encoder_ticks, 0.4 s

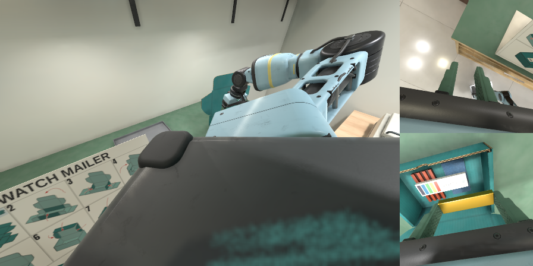R joints 75 134 -87 105 103 -54 12, 108 -722 1019, 16 -16 -97, 68 73 -1, 90. L joints 114 65 -92 130 80 -74 -135, 433 242 1081, 39 -16 -91, -38 -93 0, 30. Torso joints 486. Base. Head -73 41. Camera 79 -81 1417, 22 -72 -66, -96 -29 0
2897,3574,1058,3238,3220,1432,2188,90,3348,2787,1000,3527,2954,1202,510,30,486,0,0,2048,1218,2518

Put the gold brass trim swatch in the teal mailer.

2939,3575,1017,3113,3274,1403,2042,79,3349,2788,1001,3527,2955,1201,509,30,485,0,0,2048,1219,2518
